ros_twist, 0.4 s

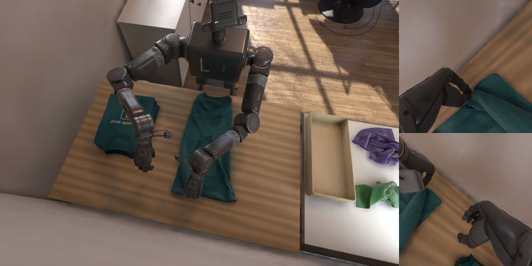R 629 -192 157, -7 0 -100, 100 4 -7, 34, tips 15 22 124, 21 71 125, 4 72 125, -13 72 122, -28 74 109. L 711 4 66, 4 0 -100, -98 17 -3, 0, tips 15 -39 125, 22 -51 126, 9 -52 127, -13 -47 122, -28 -49 109. Base. Camera 835 87 1070, -39 -9 -92, -21 98 -1

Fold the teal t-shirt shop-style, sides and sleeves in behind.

right_twist: {linear: {x: 0.000, y: 0.000, z: 0.000}, angular: {x: 0.00, y: 0.00, z: 0.00}}
right_gripper: {position: 0.035}
right_thumb: {thumb_x: 0.000, thumb_y: 0.000, thumb_z: 0.000}
right_index: {index_x: 0.000, index_y: 0.000, index_z: 0.000}
right_middle: {middle_x: 0.000, middle_y: 0.000, middle_z: 0.000}
right_ring: {ring_x: 0.000, ring_y: 0.000, ring_z: 0.000}
right_little: {little_x: 0.000, little_y: 0.000, little_z: 0.000}
left_twist: {linear: {x: 0.004, y: 0.002, z: 0.008}, angular: {x: 0.00, y: 0.00, z: 0.00}}
left_gripper: {position: 0.000}
left_thumb: {thumb_x: 0.000, thumb_y: 0.000, thumb_z: 0.000}
left_index: {index_x: 0.000, index_y: 0.000, index_z: 0.000}
left_middle: {middle_x: 0.000, middle_y: 0.000, middle_z: 0.000}
left_ring: {ring_x: 0.000, ring_y: 0.000, ring_z: 0.000}
left_little: {little_x: 0.000, little_y: 0.000, little_z: 0.000}
cmd_vel: {linear: {x: 0.000, y: 0.000}, angular: {z: 0.000}}
